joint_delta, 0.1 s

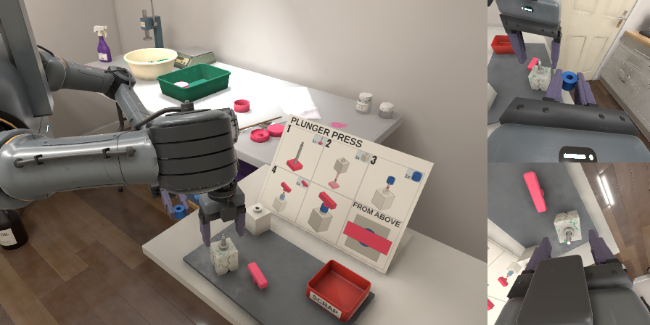R joints 107 34 -118 114 -68 5 -107, 431 -171 117, 0 0 -100, -100 -7 0, 75. L joints 59 43 -97 122 -5 0 -126, 344 -88 151, 7 -96 -26, -100 -7 0, 26. Torso joints 536. Base. Camera 246 -804 741, 30 79 -54, 94 -35 0

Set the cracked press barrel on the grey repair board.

R466494487484522467490496 L500500500500500500500474 B500500500
